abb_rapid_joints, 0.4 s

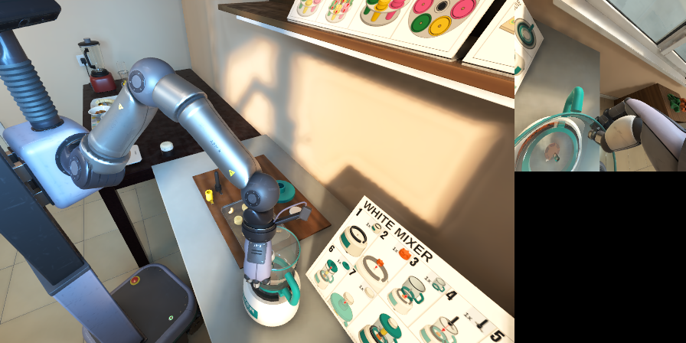R joints 152 27 -77 94 2 -46 77, 154 -611 216, 27 8 -96, -86 -42 -28, 0, tips 13 34 103, 18 44 105, 2 42 104, -10 39 102. Torso joints 756. Base. Camera -84 -776 726, 62 48 -62, 61 -79 -1
MoveAbsJ [152.4,27.4,-77.1,94.1,1.9,-46.2,77.5], vmax, fine, tool0;
g_MoveTo 0.0;
Set_thumb [13.2,33.9,103.2];
Set_index [17.7,43.8,105.1];
Set_middle [2.4,41.8,104.2];
Set_ring [-10.3,38.9,102.5];
Set_torso [755.8];
Set_base [0.0,0.0,0.0];

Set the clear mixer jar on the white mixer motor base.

MoveAbsJ [152.0,28.2,-76.7,94.6,2.1,-44.8,77.5], vmax, fine, tool0;
g_MoveTo 0.3;
Set_thumb [16.1,61.9,87.2];
Set_index [15.8,24.3,94.8];
Set_middle [4.4,31.8,98.5];
Set_ring [-10.3,38.8,102.5];
Set_base [0.1,0.1,0.0];
